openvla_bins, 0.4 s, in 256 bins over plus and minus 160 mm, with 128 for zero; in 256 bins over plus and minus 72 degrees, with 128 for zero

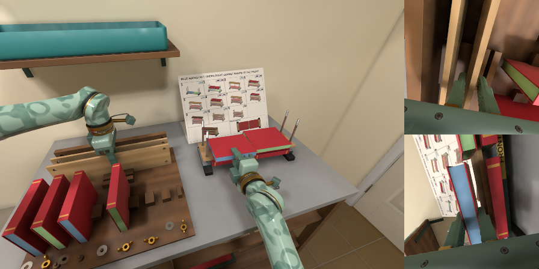R 111 69 601, -21 -50 84, 2 85 52, 22. L -301 85 593, 0 81 59, 29 56 -77, 21. Base. Head 18 37. Camera 511, 0 -80 -60

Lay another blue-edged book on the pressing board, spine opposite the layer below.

128 133 132 128 128 128 0 128 135 134 128 128 128 48 128 128 128 128 128
